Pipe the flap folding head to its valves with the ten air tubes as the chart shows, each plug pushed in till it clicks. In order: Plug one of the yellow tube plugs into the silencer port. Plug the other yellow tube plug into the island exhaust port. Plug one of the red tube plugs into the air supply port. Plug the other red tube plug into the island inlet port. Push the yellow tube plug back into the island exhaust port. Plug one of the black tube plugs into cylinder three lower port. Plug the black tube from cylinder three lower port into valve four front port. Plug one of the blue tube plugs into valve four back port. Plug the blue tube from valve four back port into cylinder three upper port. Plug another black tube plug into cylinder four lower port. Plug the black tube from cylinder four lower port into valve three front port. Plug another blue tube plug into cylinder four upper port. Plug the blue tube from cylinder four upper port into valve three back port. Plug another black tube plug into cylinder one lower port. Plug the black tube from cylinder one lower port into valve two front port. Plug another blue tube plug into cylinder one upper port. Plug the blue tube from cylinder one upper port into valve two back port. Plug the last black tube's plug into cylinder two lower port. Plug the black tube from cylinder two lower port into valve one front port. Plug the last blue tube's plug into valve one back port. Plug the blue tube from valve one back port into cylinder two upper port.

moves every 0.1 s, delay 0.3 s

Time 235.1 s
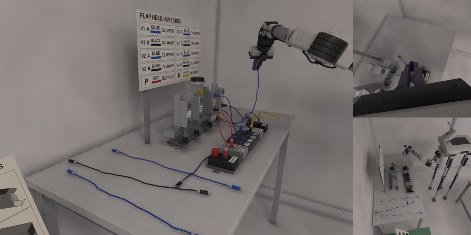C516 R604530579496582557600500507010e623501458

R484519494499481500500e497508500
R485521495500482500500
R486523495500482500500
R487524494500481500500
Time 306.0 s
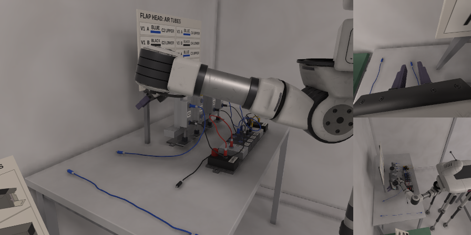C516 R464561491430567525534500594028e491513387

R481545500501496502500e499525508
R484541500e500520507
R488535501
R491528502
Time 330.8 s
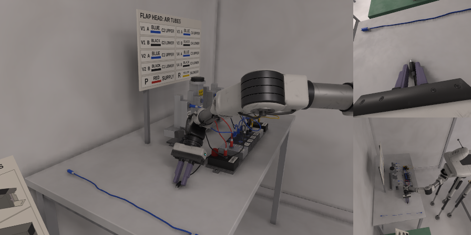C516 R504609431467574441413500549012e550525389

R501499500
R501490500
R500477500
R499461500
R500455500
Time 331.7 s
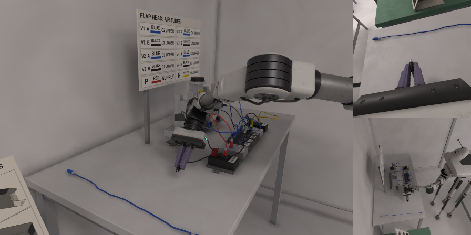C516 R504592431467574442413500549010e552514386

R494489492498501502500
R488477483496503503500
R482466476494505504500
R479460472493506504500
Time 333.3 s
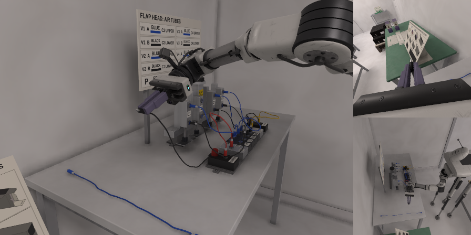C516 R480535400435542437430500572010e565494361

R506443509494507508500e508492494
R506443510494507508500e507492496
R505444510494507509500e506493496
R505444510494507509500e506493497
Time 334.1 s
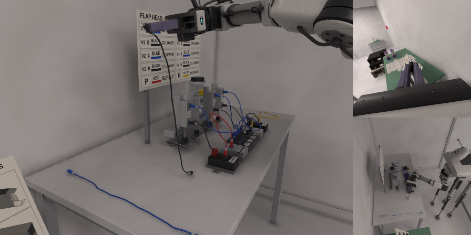C516 R485484408416512448447500585010e572486356

R505492509500505501500
R506507511502507496500
R506522513503509493500
R506533514504510491500
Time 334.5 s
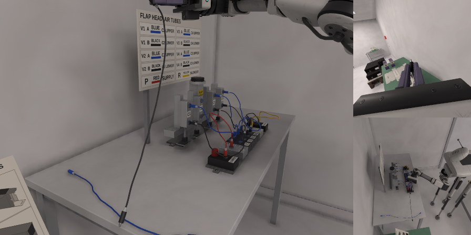C516 R487472411412504453453500588010e573485356

R507539516504511491500
R508540516503511490500
R508539516503511490500
R507537516503511490500
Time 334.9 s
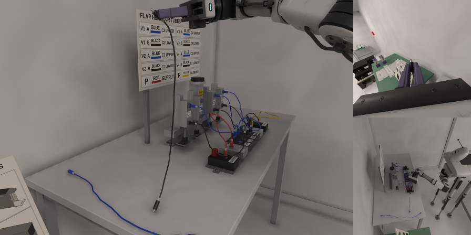C516 R490483417407516466465500594010e572489352

R507533516502509492500
R508527515501507494500
R506516510
hold
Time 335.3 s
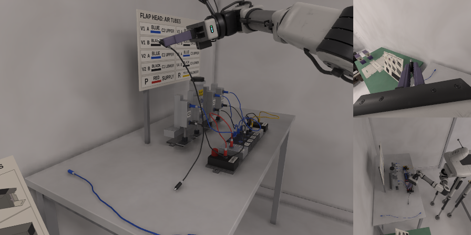C516 R494501424407531483482500598010e569500348

R500501500500500499500
hold
hold
R506510511501503498500
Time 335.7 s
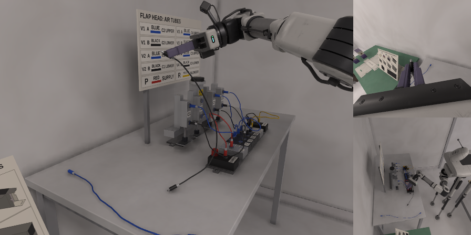C516 R495505427407534486485500599010e569501348

R512521522501505496500
R516526530500507495500
R519527534500509494500
R522529539501510493500
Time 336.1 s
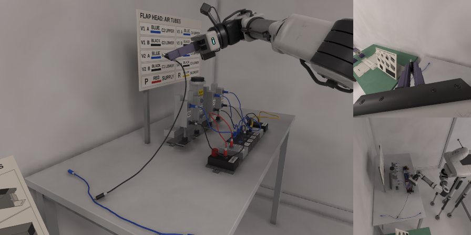C516 R498509431408537490489500599010e567503349

R523530541500510493500
R524528544500511493500e487506522
R525526545500511492500
R527523545499510492500
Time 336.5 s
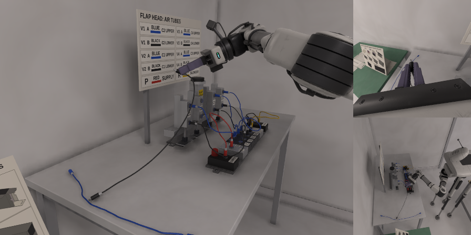C516 R507522448411545502503500600010e562507356

R527521545499510493500
R527520546499511493500
R527519546498511493500
R527517546498510493500
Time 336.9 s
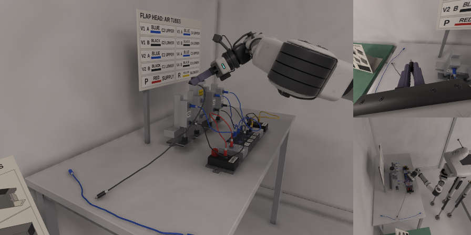C516 R517531465417554514516500599010e557509365

R528517547498510493500
R528518547498510493500
R528518546498511493500
R527518545497511493500
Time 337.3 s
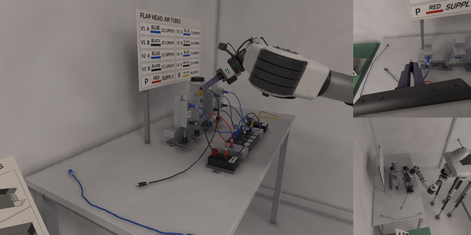C516 R530540487427564525533500594010e552512384

R527521543497510494500
R523530537498509495500
R517540529499507496500
R510548516
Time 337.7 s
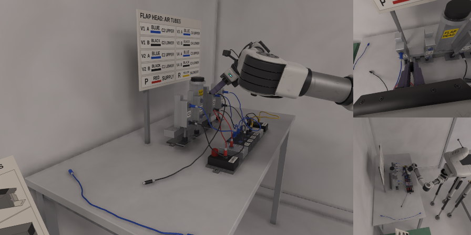C516 R542548507438572533547501588010e551516401

R503550507
R495544505500500500500
R489535507
R486519508
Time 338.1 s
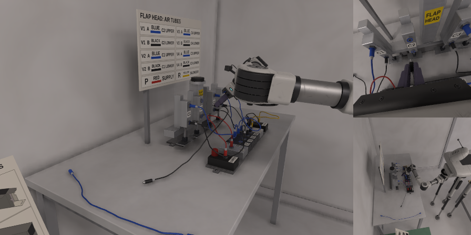C516 R546568515443574535553500585010e551526408

R486506508
R491500505
hold
hold
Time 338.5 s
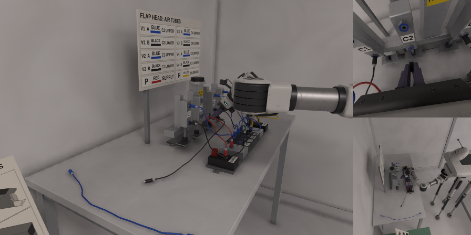C516 R541577518443574535552500585010e551531410

hold
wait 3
R498500503500501500500
R496501507
R493502509499501499500
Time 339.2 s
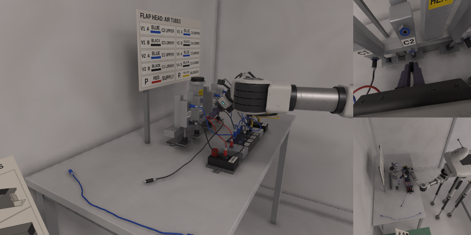C516 R540577519443574535553500585010e551531410

R492501508
R492500506
R494500504
R495500503
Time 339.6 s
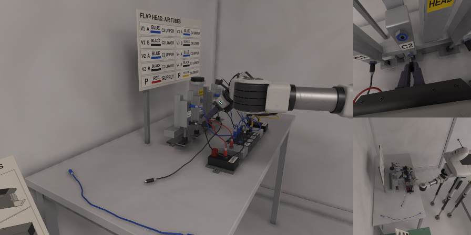C516 R538578522444575535554500584010e551531413

R495500503
hold
hold
hold
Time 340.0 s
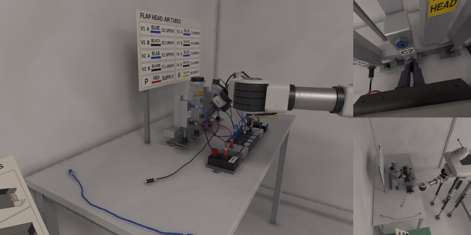C516 R536578523445575535554500584011e551531413

R496500502
R493500504
R492500504
R491500505
R492500504
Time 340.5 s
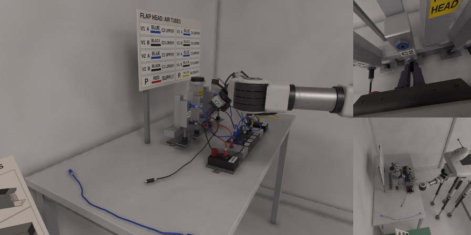C516 R535578524445576535554500584011e552531414

R492500504
hold
R493500504
R495500502
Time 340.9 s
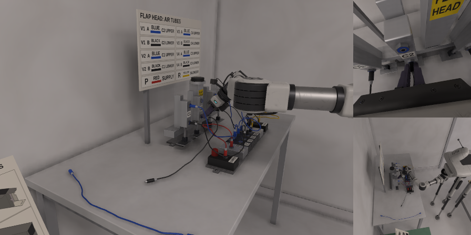C516 R534578524445576534554501584011e552531415

R498500500
R500500499
R501499499501500501500
R501499499
hold
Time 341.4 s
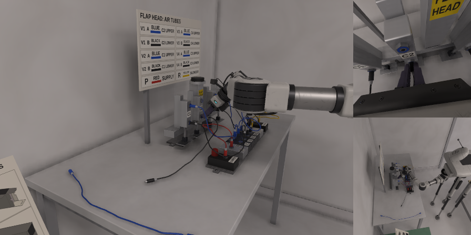C516 R534578524445576535554500584011e552531414

hold
R500499499500500500517
hold
R500499500
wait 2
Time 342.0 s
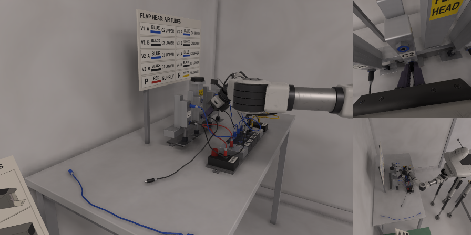C516 R534578524444575536554500584011e552532414

hold
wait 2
R505494497
R511486493
R521475487
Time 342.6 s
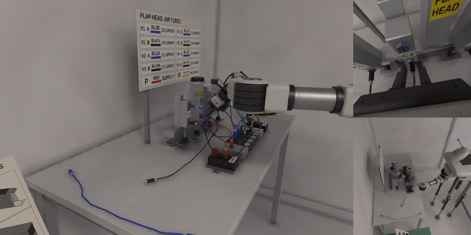C516 R534578524444575536554500584028e552531414

R526466483500499500500e499478491
R518457485500494500500
R505453487500490501500
R489461478500487501500
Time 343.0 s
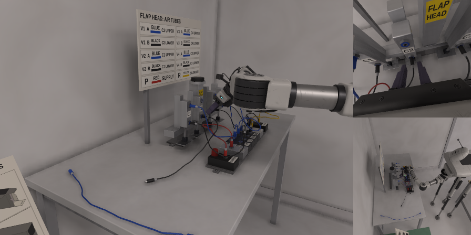C516 R542568519444575536554500584028e551526411

R475474466500486501500
R468487458500487501500
R467497455500488501500
R467500454500489501500
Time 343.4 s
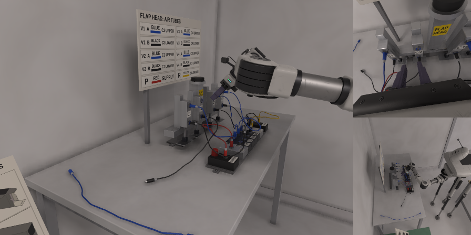C516 R539552509438574526538500592028e552517407

R467500454500489501500
R467500454500489501500
R467501455500489501500
R467505455500488501500
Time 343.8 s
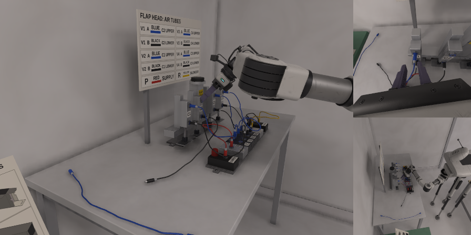C516 R526551492433573516524500597028e551516395

R468510455500488501500
R470517457500488501500
R471523459500488501500
R474530462500488501500
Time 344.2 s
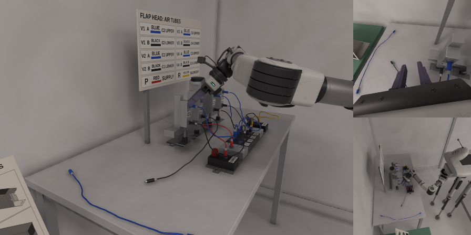C516 R510553470431572503505500600028e552518378

R476536465499488501500
R479540469499488501500
R480542471500489501500
R481543472500489501500
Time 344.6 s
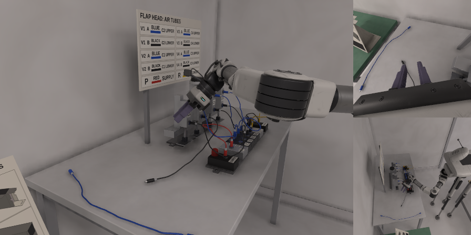C516 R499565453430571491487500599028e553524369

R482543474500489501500
R485541480499493501500
R488537487499497501500
R491529493
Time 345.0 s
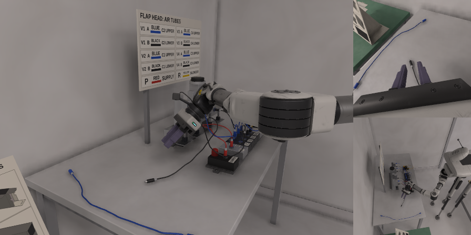C516 R490584441432570479470500595028e554534367

R493521497
R497512499
hold
hold
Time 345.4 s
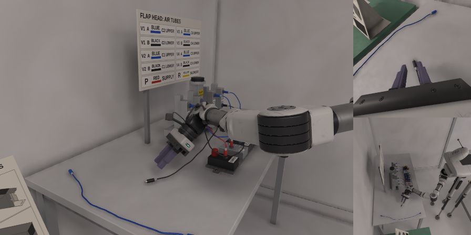C516 R486596438432569476468500595028e554539367

hold
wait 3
R492508500501497500491
R485516499501493500500
R486522498500493500500
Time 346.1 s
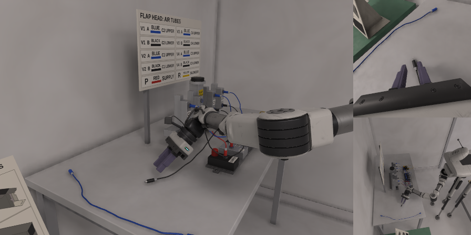C516 R485598437432569477468500595028e554541367

R491521499500495500500
R496517499500497500500
R499512499
R500506500
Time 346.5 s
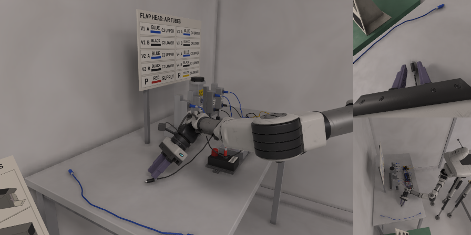C516 R480605437434570471460500592022e554544371

R500502500
hold
hold
R500502500500500500481
hold
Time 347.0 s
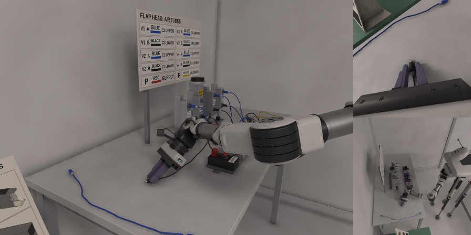C516 R480609437434569470458500591019e553547373

hold
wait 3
R500496501
R500485501
R499469500
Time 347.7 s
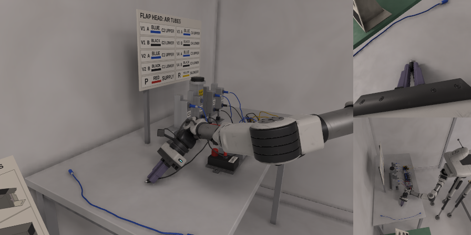C516 R480609437434569470458500591011e553547373

R499454499
R500460499
R500480500
hold
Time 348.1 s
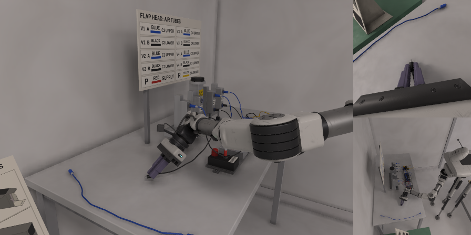C516 R480600437434569470459500591010e553542372

R500500500
hold
R502497502501502499500
R504494505501507497500e502492492
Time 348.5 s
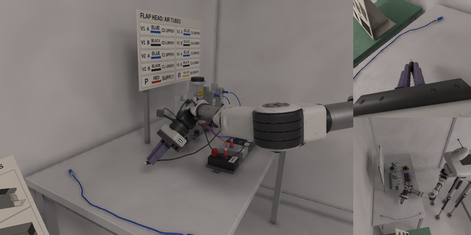C516 R480592437434569470458500591010e553539371

R508489507502512496500
R511485509502515495500
R512483511502517493500
R513483511501518493500
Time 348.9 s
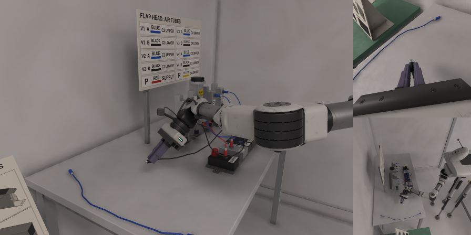C516 R481590438435571474463500593010e553537370

R513483511501518493500
R513482511501518493500
R513482511500518493500
R513483511500518493500
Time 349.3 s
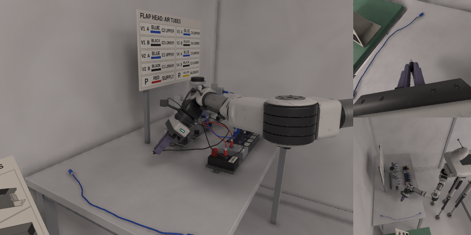C516 R487583443437578493490500599010e556532361

R514483510499517493500
R514482510499517493500
R514482510498518493500
R514483509498518494500
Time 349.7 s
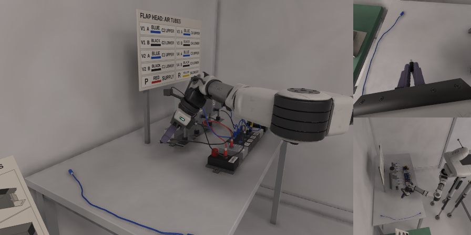C516 R492575447446584509517500599010e558528357

R515484509498518494500
R515484509497518494500
R515485510496518494500
R516486510496518494500
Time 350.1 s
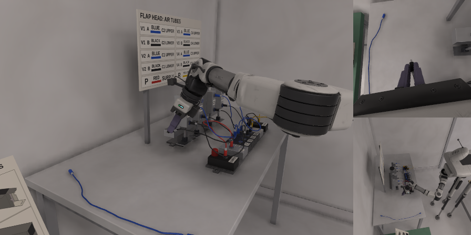C516 R499568452458589519542500591010e558524357

R517487509496517494500
R517488509496517495500
R517490510495518495500
R517490510494518496500
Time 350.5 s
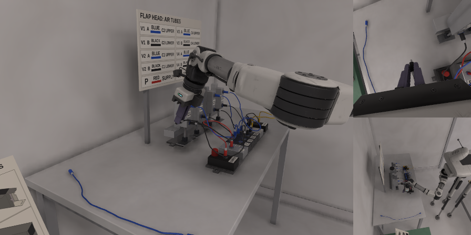C516 R506561456472593523565500576010e557521360

R517491510494518496500
R519492510494518496500
R519493509494517496500
R519494510494517497500
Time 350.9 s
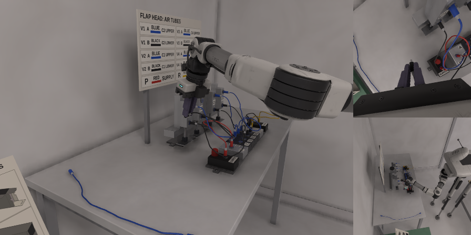C516 R513557460485596522583501556011e555518365

R518495510494518498500
R519496510494518498500
R520497510493518498500
R520498511493518499500
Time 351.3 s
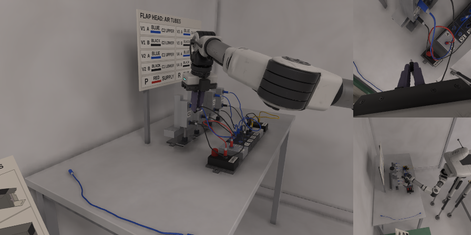C516 R521554464495599515595500532011e554515372

R519499511493518500500
R520500511493517500500
R520500511493517500500e499491518
R519500511493518501500e502483517
